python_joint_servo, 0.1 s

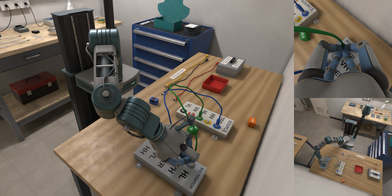R joints 32 10 45 76 -58 39 95, 696 -219 78, 47 47 -75, 11 -87 -48, 2, tips 0 -15 154, 16 0 154, 0 6 157, -10 0 157. Torso joints 583. Base. Camera 816 -606 583, -49 65 -58, 79 62 2
arm.servo_j([0.566, 0.169, 0.791, 1.324, -1.007, 0.672, 1.651])
arm.gripper.move(0.002)
arm.move_thumb(0.000, -0.015, 0.154)
arm.move_index(0.016, 0.000, 0.154)
arm.move_middle(0.000, 0.006, 0.157)
arm.move_ring(-0.010, 0.000, 0.157)
torso.move(0.583)
base.move(0.000, 0.000, 0.000)

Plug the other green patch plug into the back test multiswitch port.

arm.servo_j([0.566, 0.169, 0.794, 1.323, -1.010, 0.669, 1.652])
arm.gripper.move(0.000)
arm.move_thumb(0.000, 0.007, 0.140)
arm.move_index(-0.018, 0.000, 0.129)
arm.move_middle(0.000, -0.032, 0.123)
arm.move_ring(0.030, 0.000, 0.123)
